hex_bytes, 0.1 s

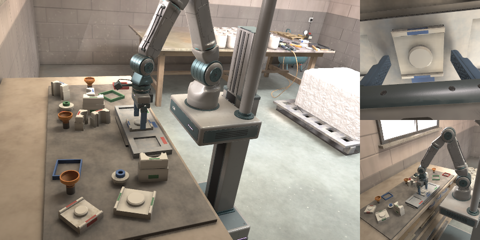R -103 551 1059, 0 100 0, -34 0 94, 102. Base. Camera 614, 5 45 89, 99 -10 0

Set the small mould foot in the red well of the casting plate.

84379673080A81C7DE11F800800800
